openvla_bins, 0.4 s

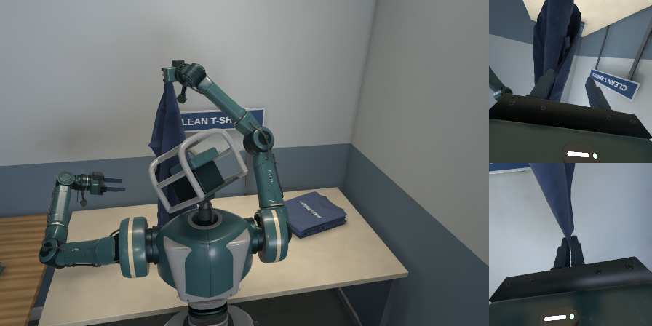R -277 -332 1381, -56 -24 80, -83 23 -51, 5. L -509 89 1554, 86 9 51, -43 -44 79, 61. Base. Camera 2045, 3 -89 -46

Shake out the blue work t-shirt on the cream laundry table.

128 128 128 128 128 128 9 157 115 121 131 143 127 123 128 128 128
